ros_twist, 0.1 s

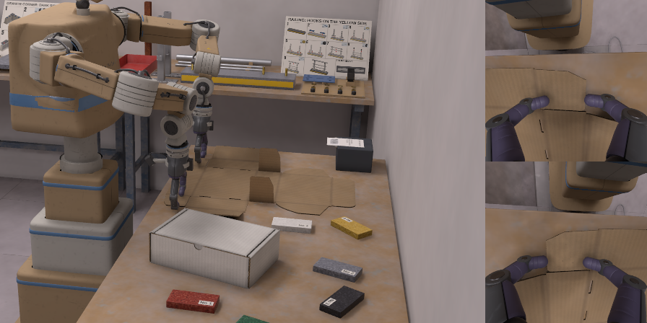R 343 -198 2, 0 13 -99, 0 99 13, 50, tips 0 -34 129, 0 32 131. L 343 134 2, 0 -13 -99, 0 99 -13, 50, tips 0 34 129, 0 -32 130. Base. Camera 715 -2002 786, -10 94 -34, 99 12 3

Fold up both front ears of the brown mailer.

right_twist: {linear: {x: -0.001, y: 0.011, z: 0.022}, angular: {x: 0.12, y: 0.01, z: 0.04}}
right_gripper: {position: 0.038}
right_thumb: {thumb_x: 0.000, thumb_y: 0.000, thumb_z: 0.000}
right_index: {index_x: 0.000, index_y: 0.000, index_z: 0.000}
left_twist: {linear: {x: 0.002, y: -0.009, z: 0.024}, angular: {x: -0.12, y: 0.01, z: 0.00}}
left_gripper: {position: 0.038}
left_thumb: {thumb_x: 0.000, thumb_y: 0.000, thumb_z: 0.000}
left_index: {index_x: 0.000, index_y: 0.000, index_z: 0.000}
cmd_vel: {linear: {x: 0.000, y: 0.000}, angular: {z: 0.00}}
